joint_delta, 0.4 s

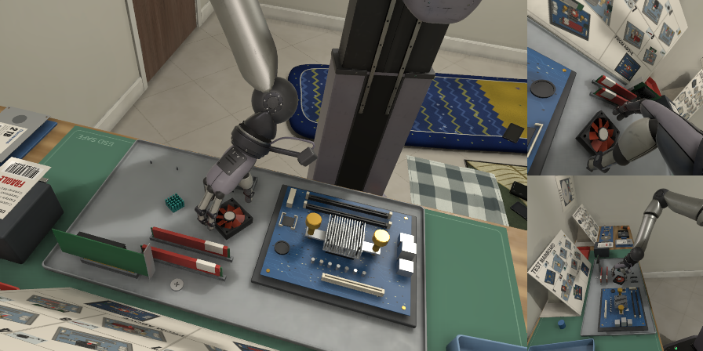R joints 125 66 10 114 34 53 -56, 418 -376 835, 0 0 -100, 66 -75 0, 72, tips 12 -3 105, 20 82 105, 6 81 105, -8 34 55. Torso joints 817. Base. Camera 832 -347 1361, -69 4 -73, 0 100 6

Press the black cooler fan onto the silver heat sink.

R441482527481475493539500t500501500i500500501m500500500r500500499 B500500500
